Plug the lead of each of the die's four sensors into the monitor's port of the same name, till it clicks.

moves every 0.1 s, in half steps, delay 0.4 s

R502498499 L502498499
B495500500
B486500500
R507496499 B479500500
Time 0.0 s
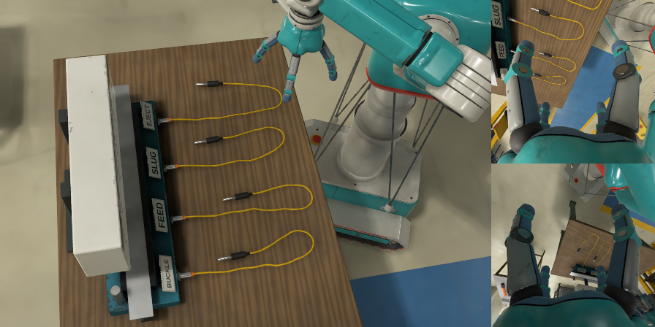C560 R560682520500600500475500403126t500427623i572500623m500572623r428500623e593649581 L535703417501600501524499597126t500573623i573500623m500427623r427500623e596667383

B481500500
L503496500
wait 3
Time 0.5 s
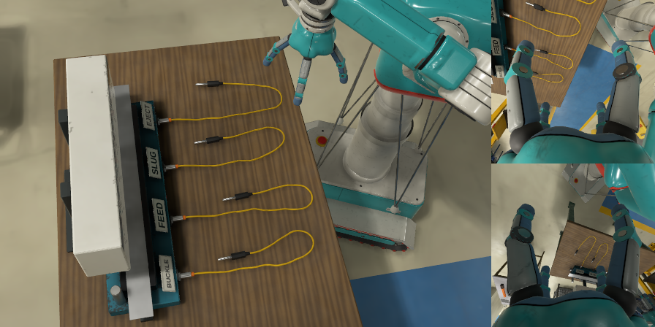C560 R568682518499600501475500403126t500427623i572500623m500572623r428500623e600649580 L543703415500600501524499597126t500573623i573500623m500427623r427500623e603667381

hold
hold
hold
hold
hold
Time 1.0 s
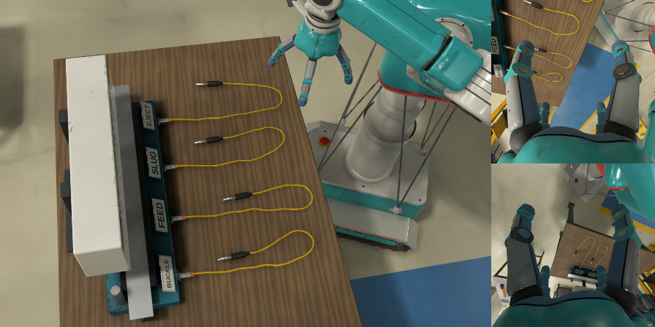C560 R568682518499600500475500403126t500427623i572500623m500572623r428500623e601649580 L542703415501600501524499597126t500573623i573500623m500427623r427500623e603667381

hold
R500506500e474528506 L500506500e490520490
R498522501e442568508 L500522500e479548481
R496538501e428596507 L497538500e474568477
R497548503e434602502 L497548500e472576479
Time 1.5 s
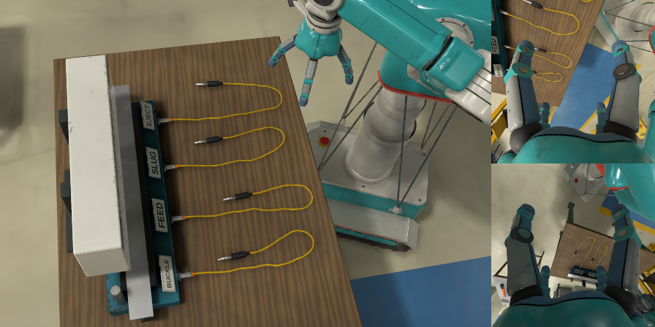C560 R568682518500600500475500403126t500427623i572500623m500572623r428500623e601649580 L542703416501600501524499597126t500573623i573500623m500427623r427500623e603667381

R501550502e449594498 L502550499e476574481
R503544500e468574495 L504544499e481568487
R503538500e485554497 L503538500e481564490
R504530499e495540497 L503530500e483556495
R504514499e501524494 L504516499e490538498
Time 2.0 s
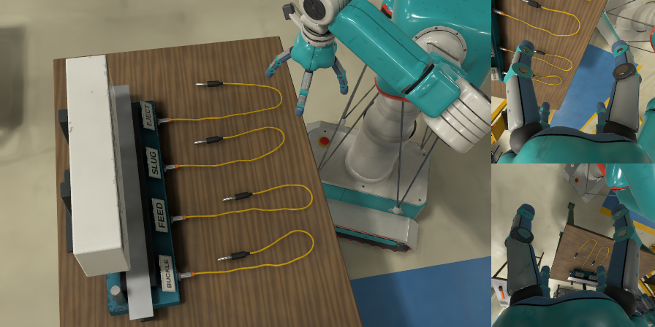C560 R567693518500600500475500403126t500427623i572500623m500572623r428500623e585671581 L542714416501600501524499597126t500573623i573500623m500427623r427500623e597684376

Le496516501
R504496499 L503496500
hold
hold
hold
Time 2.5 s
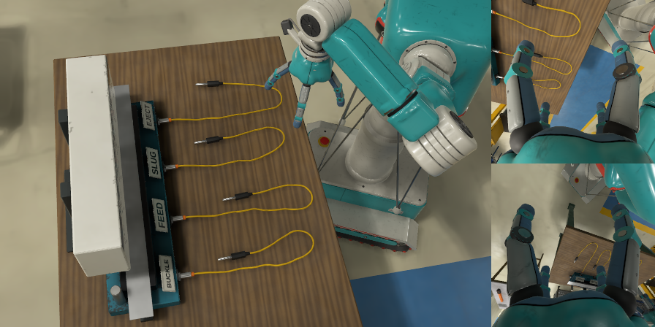C560 R568700518500600500475500403126t500427623i572500623m500572623r428500623e583680580 L542721416501600501524499597126t500573623i573500623m500427623r427500623e594696374

hold
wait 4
L498508491496502508500t500498500i498500500m500502500r502500500e493524485
L492516484491504518500t500490500i490500500m500510500r510500500e487546475
L488522482492506519500t500488500i488500500m500512500r512500500e506526482
L489522483494504515500t500490500i489500500m500511500r511500500
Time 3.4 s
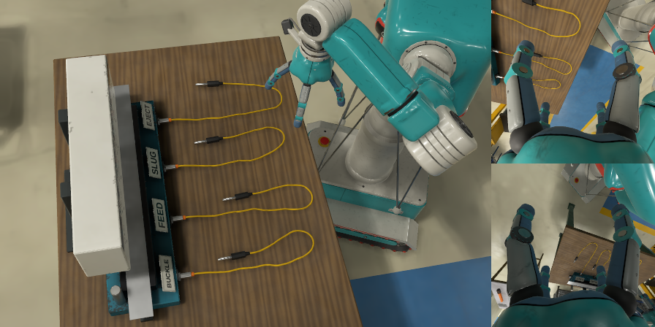C560 R568700518500600500475500403126t500427623i572500623m500572623r428500623e583680580 L542721416501600501524499597126t500573623i573500623m500427623r427500623e594696374

L490520482494504515500t500493500i489500500m500511500r511500500
L487526477493504516500t500494500i489500500m500511500r511500500
L481532474492506519500t500495500i489500500m500511500r511500500
L477534472491506520500t500494500i489500500m500511500r511500500
L479534471491506523500t500493500i489500500m500511500r511500500e542496501
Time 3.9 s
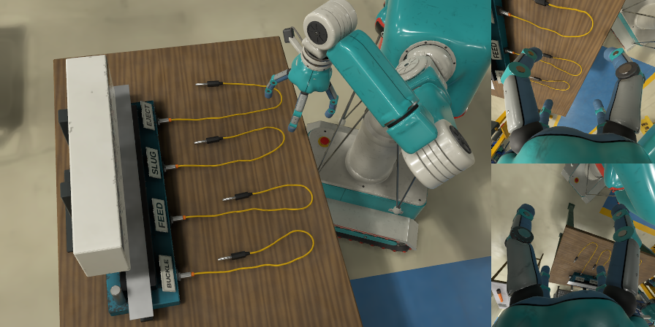C560 R567700518500600500475500403126t500427623i572500623m500572623r428500623e583680580 L539725412489599496527507596108t500561623i561500623m500439623r439500623e596700371

L477534472492506522500t500492500i488500500m500512500r512500500e538496502
L477532472492508522500t500492500i488500500m500512500r512500500e533494506
L474532472489506522500t500492500i488500500m500512500r512500500
L473532473489506522500t500491500i487500500m500513500r513500500
L473532473491506520500t500488500i494500500m500506500r506500500
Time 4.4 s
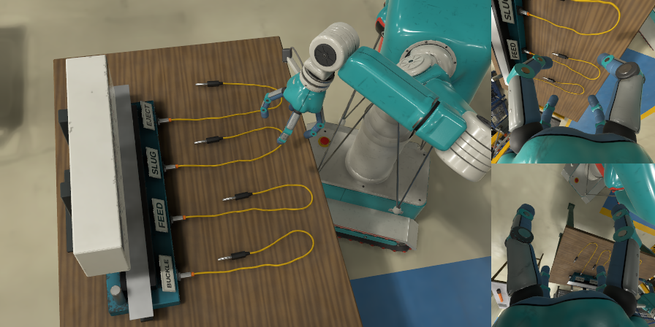C560 R568700518500600500475500403126t500427623i572500623m500572623r428500623e583680580 L533735404469594489530521593080t500550624i543500624m500457624r457500624e611696372

L473530473492506522500t500487499i494500499m500506499r506500499
L473532473491506523500t500487499
L474532472491506523500t500492497i484500495m500516495r516500495
L479536471491506520500t500499500i499500500m500501500r501500500
L483536470491506520500t500493498i491500497m500509497r509500497
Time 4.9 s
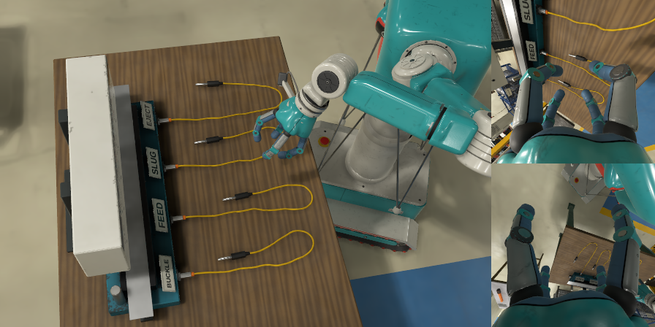C560 R568700518500600500475500403126t500427623i572500623m500572623r428500623e583680580 L525744397451585483530535589050t500535624i528500624m500472624r472500624e617695373

L486538470491508523500t500479491i476500486m500524486r524500486
L489540470491506523500t500501501i503500501m500497501r497500501
L493542472493504516500t500507504i512500505m500488505r488500505
L496540473496504508500t500511505
L497532477
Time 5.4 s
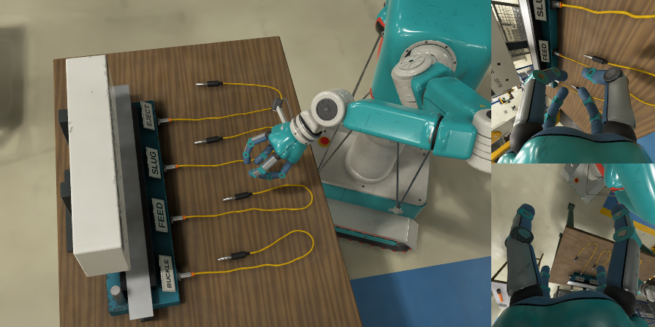C560 R568700518500600500475500403126t500427623i572500623m500572623r428500623e583680580 L519753390435574480527547584032t500525622i520500622m500480622r480500622e619694374

L499524483
L501512489
Li501500500m500499500r499500500
hold
hold
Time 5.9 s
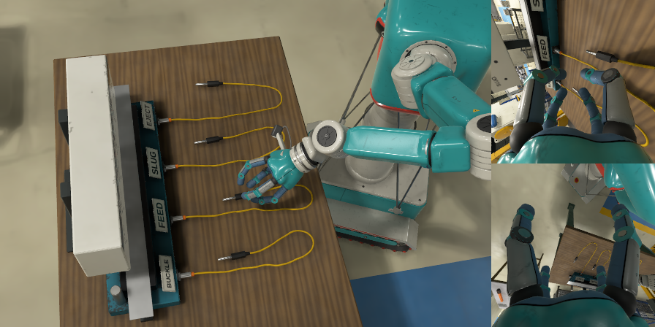C560 R568700518500600500475500403126t500427623i572500623m500572623r428500623e583680580 L517765382426564480525554581035t500524623i524500623m500476623r476500623e618697372

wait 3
L500496500
L502494499
hold
hold
L500498500
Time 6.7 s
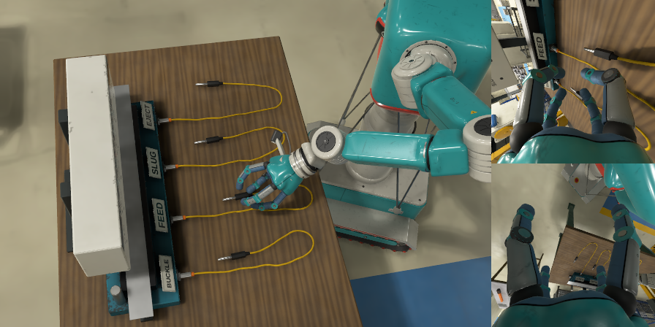C560 R568700518500600500475500403126t500427623i572500623m500572623r428500623e583680580 L517766381426564480525554581036t500525623i525500623m500475623r475500623e618697372

hold
L497514515
L492534535498502501500
L490548539
L492552532500502500500
L497536518
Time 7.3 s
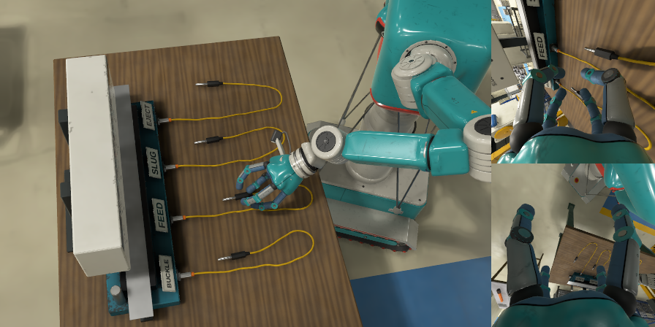C560 R568700518500600500475500403126t500427623i572500623m500572623r428500623e583680580 L517766381426564479525554581036t500525623i525500623m500475623r475500623e617697372

L501514507
hold
hold
hold
hold
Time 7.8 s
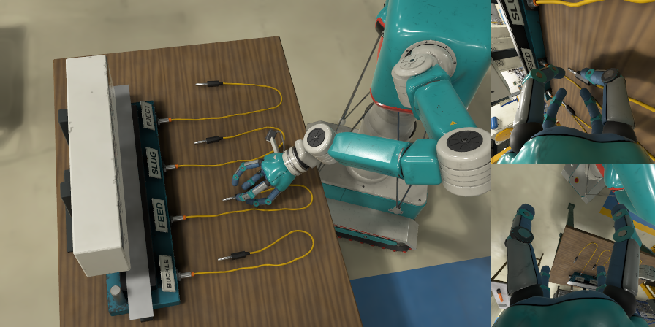C560 R568700518500600500475500403126t500427623i572500623m500572623r428500623e583680580 L515777389426564480526554580036t500525623i525500623m500475623r475500623e607703368

L502498499
L502500499
L502504499
L501508502500502500500
L501510502
L502510499
L502496499
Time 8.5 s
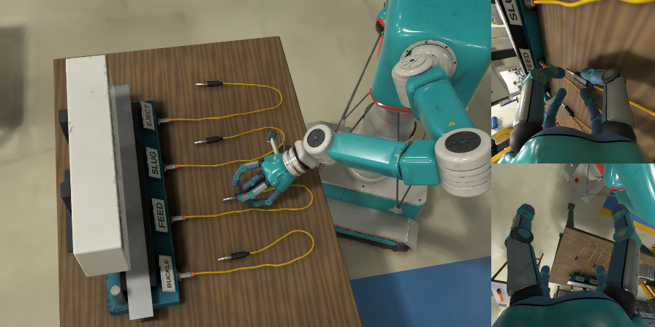C560 R568700518500600500475500403126t500427623i572500623m500572623r428500623e583680580 L515777389426564480526554580036t500525623i525500623m500475623r475500623e607703368

hold
L500496500
hold
hold
hold
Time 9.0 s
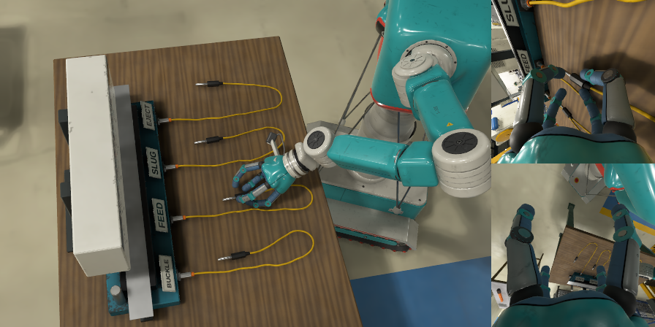C560 R568700518500600500475500403126t500427623i572500623m500572623r428500623e583680580 L516779389426564481527554580035t500523623i525500623m500475623r477500623e606703368

L502500499t500497500i496500500m500504500r503500500
L502504499t500489500i488500500m500512500r511500500
L500506500t500486494i478500490m500522490r521500490
L500504500t500476485i465500476m500535476r534500477
Lt500482489i476500483m500524483r526500483
L502496499i486500492m500514491r524500486
L502482499t500479488i482500488m500518487r529500481
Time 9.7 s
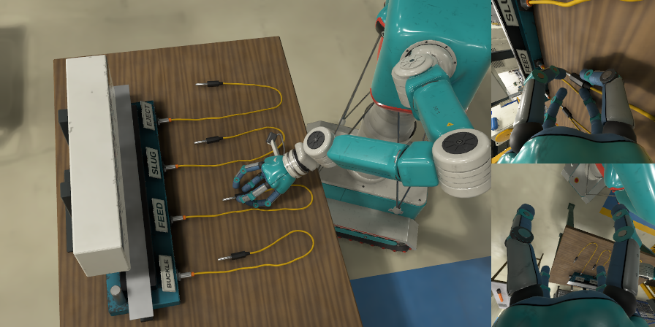C560 R568700518500600500475500403126t500427623i572500623m500572623r428500623e583680580 L516780389426564481527554580023t500518623i518500623m500482623r482500623e606704368

L500466500t500476484i478500483m500523482r533500475
L501452502t500474481i476500478m500525477r536500470
L501448502t500473480i475500477m500526476r536500469
L503464500r537500468
Lt500473479i474500475m500527474r537500466
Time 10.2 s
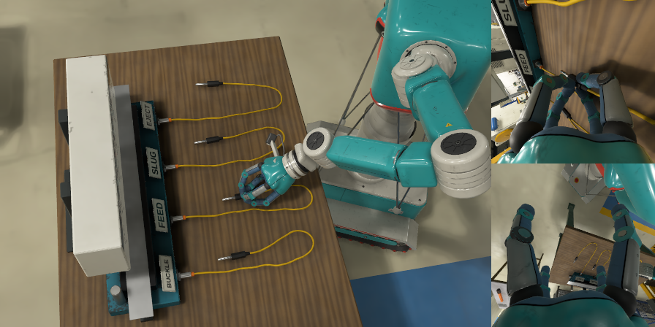C560 R568700518500600500475500403126t500427623i572500623m500572623r428500623e583680580 L515778389426564481527554580008t500515621i505500616m500494617r485500621e608702368

Lt500472478i473500474m500527473r538500465
Li473500473m500528472r539500464
Lt500471477i472500472m500528471r539500463
Lt500471476i472500471m500529470r540500461
L500482503t500470475i471500469m500530468r540500459
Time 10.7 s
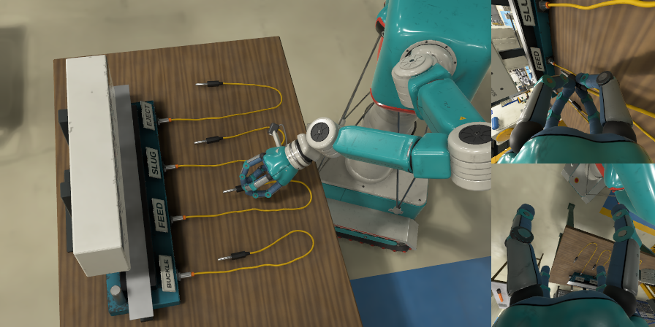C560 R568700518500600500475500403126t500427623i572500623m500572623r428500623e583680580 L516770389426564481527554580006t500515621i505500616m500495617r485500621e611700370

L499452508i470500468m500530467r541500458
L495426519t500469474i470500467m500531466r541500457
L490410532500502503500t500469473i469500466m500531465r542500456
L479410543500504503500t500468472i469500465m500532464r542500454e492504496
L469420557i469500464m500532463r542500453
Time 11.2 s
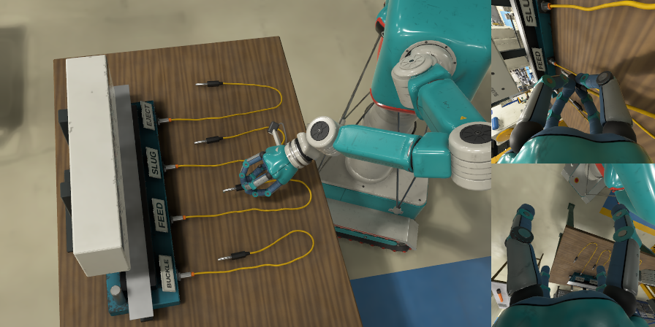C560 R568700518500600500475500403126t500427623i572500623m500572623r428500623e583680580 L515768390426564481527554580006t500514621i504500616m500495617r485500621e612700370

L458436568500502500500t500468471i468500463m500532462r543500452
L449452577498502501500
L445466581500502503500
L442478581500502503500
L435482579500504503500
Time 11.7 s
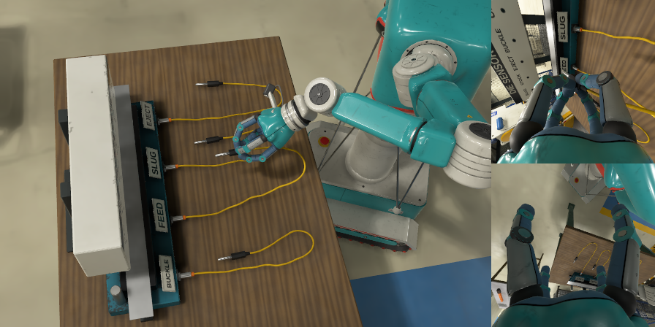C560 R568700518500600500475500403126t500427623i572500623m500572623r428500623e583680580 L508745403425563482528555579006t500514621i504500616m500495617r485500621e606700369

L426486571t500471475r544500450
L416488555500502503500
L406490540500502503500
L401494524e430524547
L397496507500502503500e446518541
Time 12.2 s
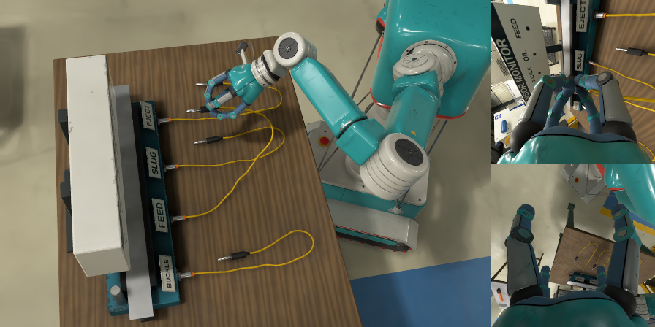C560 R568700518500600500475500403126t500427623i572500623m500572623r428500623e583680580 L491739424424562484529555578003t500512619i504500616m500495616r485500622e572716373

L411496495
L438498491501502502500
L465498492
hold
L499496498
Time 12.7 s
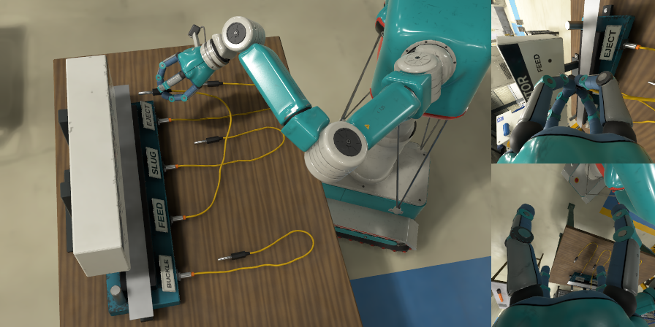C560 R568700518500600500475500403126t500427623i572500623m500572623r428500623e583680580 L465739430423561485529556578003t500512619i504500616m500495616r485500622e553723385

Lt500471476r544500449
hold
hold
hold
L494496499501506492500
L484494500503512482500
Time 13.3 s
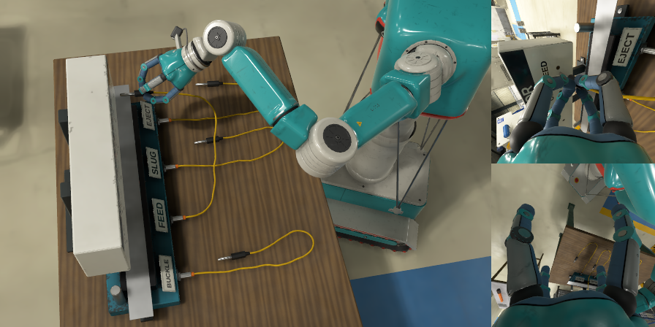C560 R568700518500600500475500403126t500427623i572500623m500572623r428500623e583680580 L460739429422561486529556578003t500512619i504500616m500495616r485500622e552724387

L484494500503510485500r543499448
L487496497
L490496498
L490496498
L493496498
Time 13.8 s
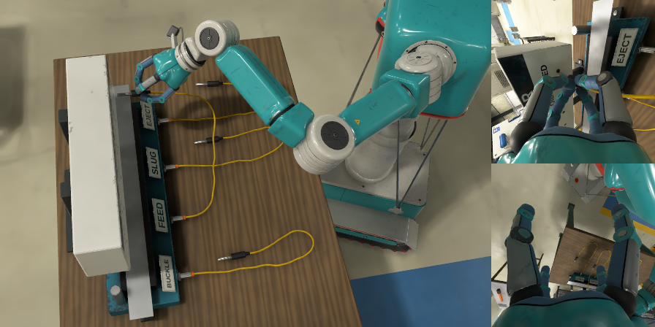C560 R568700518500600500475500403126t500427623i572500623m500572623r428500623e583680580 L458739429427567490538552577003t500512619i504500616m500495616r485500622e550723388

Lt499472477r543499447
hold
hold
hold
L497496500
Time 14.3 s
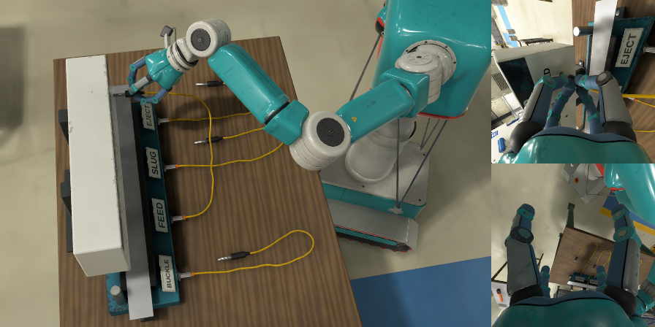C560 R568700518500600500475500403126t500427623i572500623m500572623r428500623e583680580 L455739428427568491539551576003t500512619i504500616m500495616r485500622e549723390

L490496498
L487496497t499472477r543499446
L487496497r543499446
L485498497t499472478r543499446
L483498498t499472478r543499446
L485498497t499472478r543499446
L483498495t499472478r543499446
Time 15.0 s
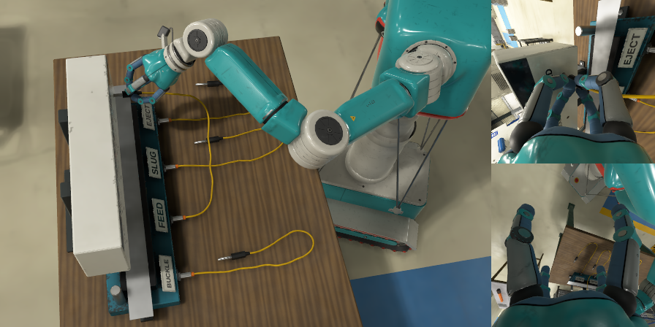C560 R568700518500600500475500403126t500427623i572500623m500572623r428500623e583680580 L453739428428568491539551576003t500512619i504500616m500495616r484500622e547724392

L478498495t499472478r544499446
L475498495t499472478r544498446
L478498495t499472478r543498446
L482498494t499473478r543498445
L481498495t500470472r544500450
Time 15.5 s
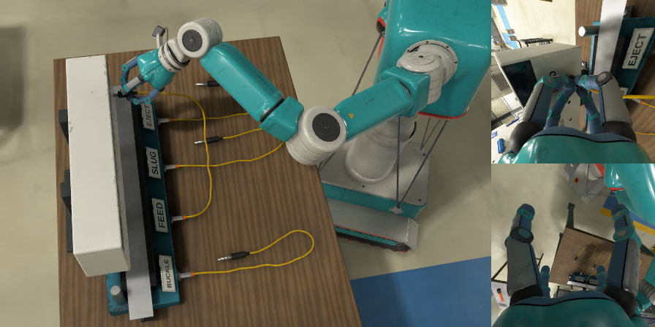C560 R568700518500600500475500403126t500427623i572500623m500572623r428500623e583680580 L451738427428569491539551576003t500512620i504500616m500495616r484500622e546724394

hold
hold
hold
L489498496t500478484i476500478m500525477r535500471
L497498497t500494497i493500496m500507496r511500496
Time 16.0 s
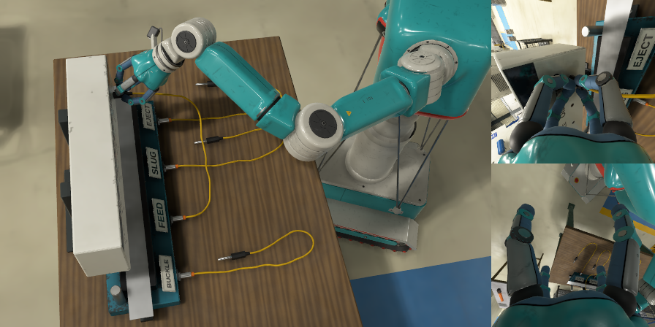C560 R568699518500600500475500403126t500427623i572500623m500572623r428500623e583680580 L449739427429569491540551576003t500512619i504500616m500495616r484500622e545724395

L502498499t500501500i501500500m500499500r499500500
L504498499t500503500i502500500m500498500r499500500
L504500499t500503500i502500499m500498499r498500499
L507500499t500505500i506500500m500494500r496500499
L513496500t500509502i511500503m500490503r495500500
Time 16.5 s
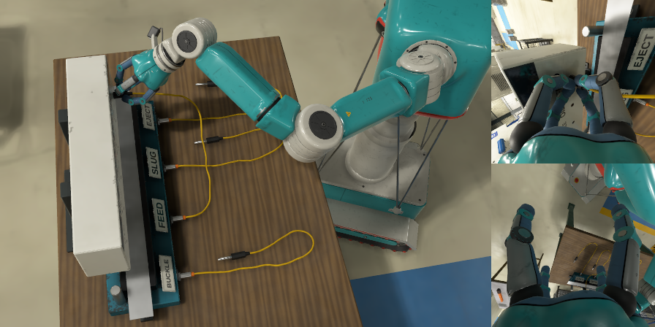C560 R568700518500600500475500403126t500427623i572500623m500572623r428500623e583680580 L449738427428568491539551576006t500513620i506500617m500493618r482500623e545724394

L520492502t500511503i513500505m500488505r494500501
L538484505t500507503i511500505m500490504r497500501
L559478509t500502502i508500504m500493503
L583472504m500495501
L600472496i503500501m500497501
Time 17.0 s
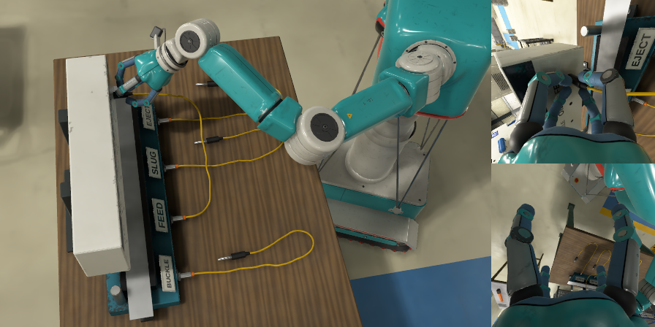C560 R568700518500600500475500403126t500427623i572500623m500572623r428500623e583680580 L451738427427568491539552576022t500521621i514500619m500485619r477500622e546724393

L603480475
L599490453500498500500
L585504431
L571514416498496501500
L558520409500496503500
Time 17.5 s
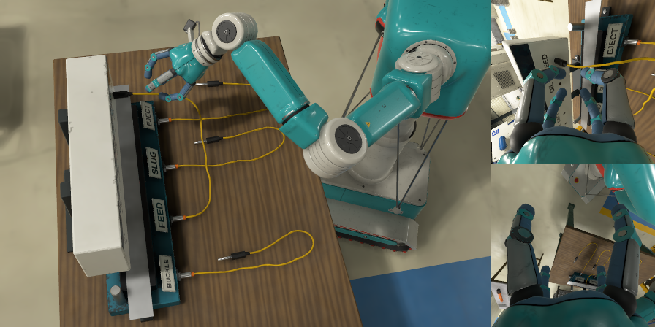C560 R568700518500600500475500403126t500427623i572500623m500572623r428500623e583680580 L473733426427568491538552576036t500525624i524500623m500476623r475500623e559719381

L551524404500496503500
L548526404500496500500
L548528401500494500500
L547530402500494503500e590464509
L547532405500496503500
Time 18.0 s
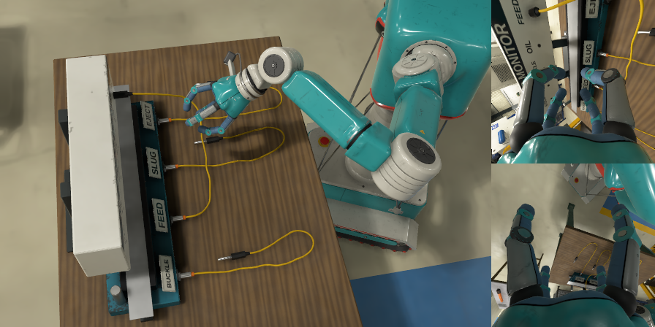C560 R568700518500600500475500403126t500427623i572500623m500572623r428500623e583680580 L489736407426566489535553577036t500525624i525500623m500476623r475500623e583710370

L545536407500496503500
L545538407498494501500
L545542409498494501500
L545546409501496502500
L545550409501496502500
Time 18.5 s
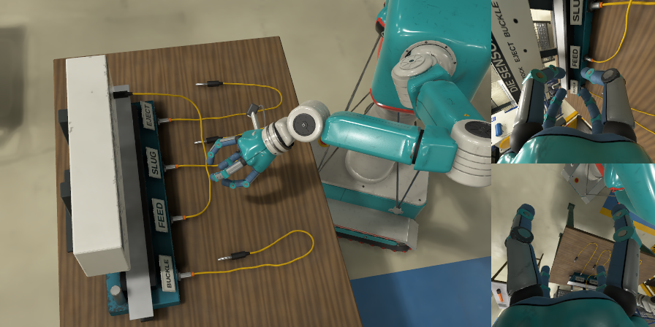C560 R568700518500600500475500403126t500427623i572500623m500572623r428500623e583680580 L502745381425565485531553579036t500525624i525500623m500476623r475500623e610698371

L543550413498494501500
L534540431498494501500
L524528450500496503500
L513514474
L504504492
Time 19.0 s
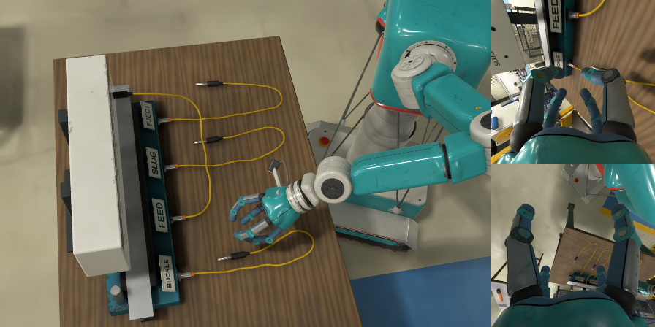C560 R568700518500600500475500403126t500427623i572500623m500572623r428500623e583680580 L515759354425564481526554580036t500525624i525500623m500476623r475500623e621695374

hold
L500496500
hold
hold
L488520517499502498500e495526484
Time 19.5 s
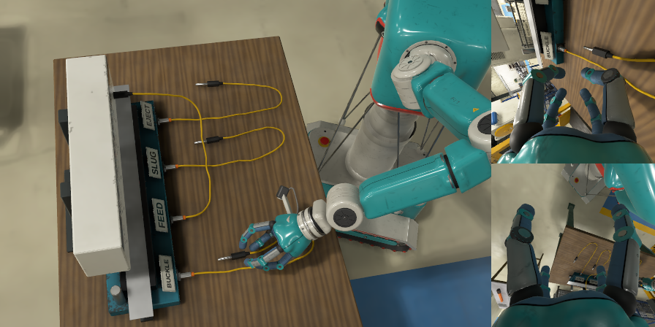C560 R568700518500600500475500403126t500427623i572500623m500572623r428500623e583680580 L518763347425563479524555580036t500525624i525500623m500476623r475500623e621695374

L476546530500504497500
L473562530500504497500
L482564522500504497500
L491546515
L498524504t500495500i495500500m500504500r504500500
L500512500t500488500i489500500m500511500r511500500
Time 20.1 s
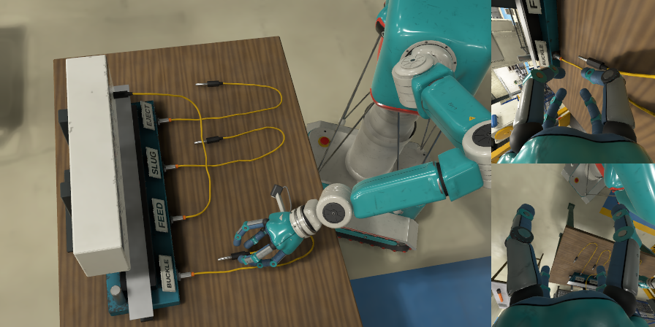C560 R568700518500600500475500403126t500427623i572500623m500572623r428500623e583680580 L515770351425564481526554580036t500525624i525500623m500476623r475500623e619700371

L502508499t500494498i493500498m500507498r506500498
L502506499t500481490i474500485m500526485r526500486
L502502499t500470477i460500465m500540465r540500466
Lt500464467i460500453m500540454r544500451
L500498500t500466468i468500463m500533463r543500452
